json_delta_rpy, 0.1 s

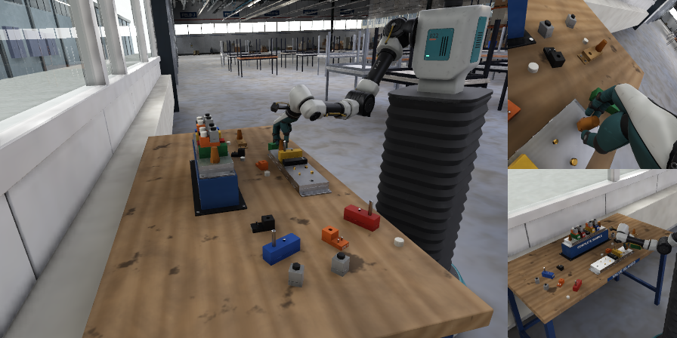R 504 -383 944, 0 1 -100, -23 -97 -1, 24, tips 14 27 124, 23 65 125, 6 66 125, -10 42 56, -22 41 51. Base. Camera 1408 452 1327, -62 -69 -37, -74 68 -4

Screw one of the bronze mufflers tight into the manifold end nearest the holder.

{"arm": {"rotation": {"roll": 0.1, "pitch": 0.1, "yaw": 10.5}, "grip": 0.36, "ring": {"ring_x": 0.0, "ring_y": -1.0, "ring_z": 2.1}}}
